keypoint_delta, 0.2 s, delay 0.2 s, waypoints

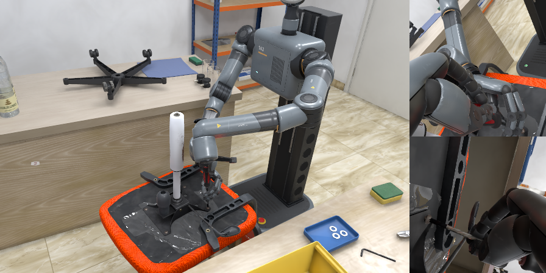R 33 891 962, -32 51 -80, 93 0 -37, 0, tips 16 44 122, 24 52 125, 6 51 124, -12 45 120. L 41 761 953, 2 99 10, -1 10 -99, 6, tips 24 -38 121, 24 -57 123, 6 -65 124, -13 -40 57. Camera 1584, 2 54 84, 100 -3 0

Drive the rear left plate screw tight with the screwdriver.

R501500501502500499502500500t503511495i499490496m500498499r500500500 L498497501479501484521499510t494515502i501486502m500494500r500500505
